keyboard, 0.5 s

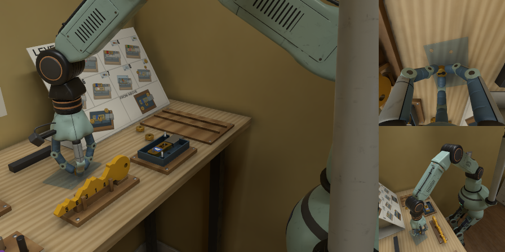R -266 422 675, -1 100 0, -48 0 88, 16, tips 0 -16 145, 13 7 145, -14 8 145. Base. Camera 442, 0 42 91, 100 0 0

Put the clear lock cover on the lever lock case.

> d10 r34 w3 x15 middle 1 -1 0
